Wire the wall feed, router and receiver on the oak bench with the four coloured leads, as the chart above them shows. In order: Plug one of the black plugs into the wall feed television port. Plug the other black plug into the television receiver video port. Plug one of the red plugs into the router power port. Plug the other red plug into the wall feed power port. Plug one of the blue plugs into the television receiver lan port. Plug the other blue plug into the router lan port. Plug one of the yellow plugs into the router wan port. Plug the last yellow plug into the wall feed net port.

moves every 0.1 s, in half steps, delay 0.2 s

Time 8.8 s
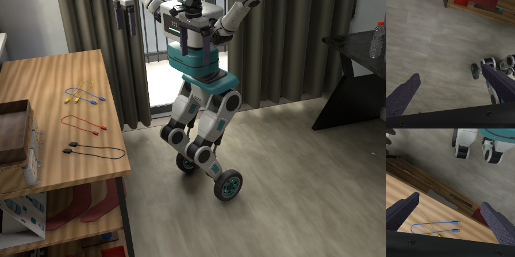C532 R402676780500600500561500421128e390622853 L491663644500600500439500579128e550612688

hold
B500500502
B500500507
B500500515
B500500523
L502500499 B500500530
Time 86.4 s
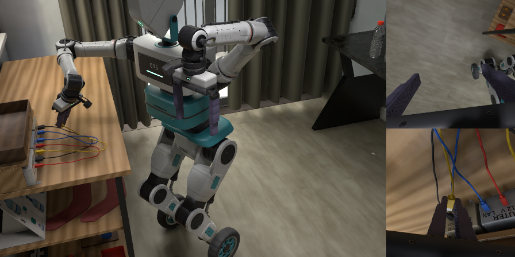C532 R342732639455586523455501411014e347667697 L491663516500600500429500571128e543612567

R521502391497468499500
R521502391498466501500
R521502388498466501500
R521502388497468499500
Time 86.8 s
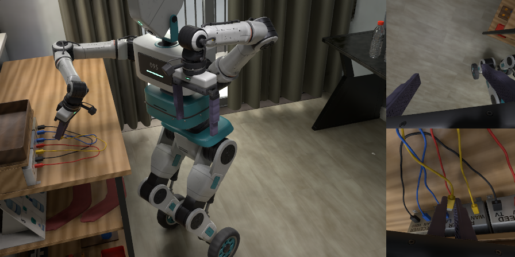C532 R346732615451587512478501403014e349662678 L491663516500600500429500571128e543612567

R521502391499468498500
R519502392498466501500
R514506395498466501500
R494518414497470499500
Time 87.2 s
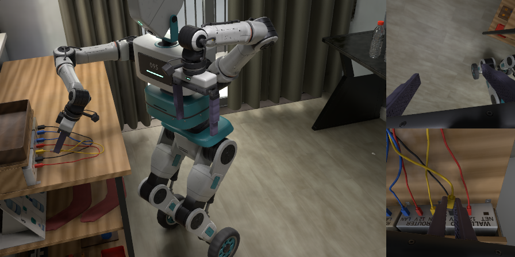C532 R351733588450587498505501400014e357663658 L491663516500600500429500571128e543612567

R476530435497474499500
R467534464498480501500
R468530483498488501500
R479516495
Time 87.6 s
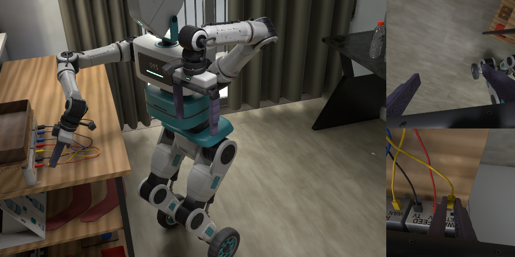C532 R349737574452587489523501403014e360665652 L491663516500600500429500571128e543612567

hold
R499500503
hold
hold
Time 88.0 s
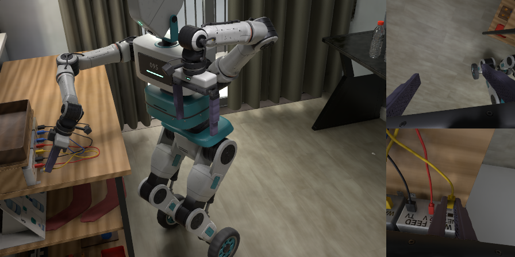C532 R346740573452587487527500404014e359667653 L491663516500600500429500571128e543612567

hold
hold
R487500489
R473500480
R473502483
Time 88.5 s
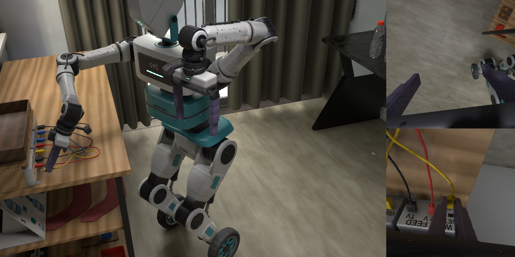C532 R345740573452587487526500404014e359667653 L491663516500600500429500571128e543612567

R476500490
R480498493
R480500493
R476502493
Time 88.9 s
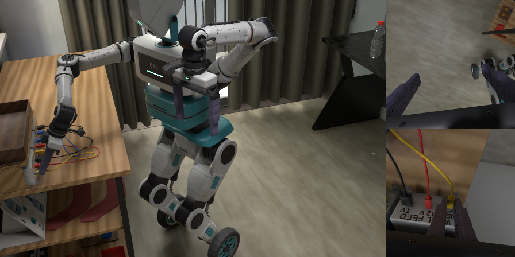C532 R340740570452587487526500404014e360668651 L491663516500600500429500571128e543612567

R476502493
R476502493
R481502494
R495502498
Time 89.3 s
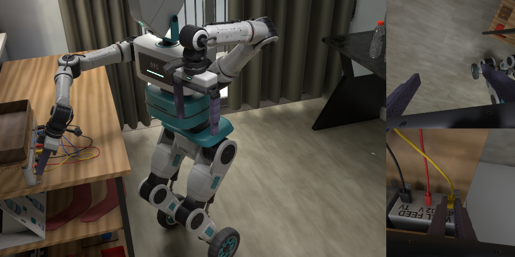C532 R337740569453587488526500404014e361668651 L491663516500600500429500571128e543612567

R503502501
hold
hold
R503500501
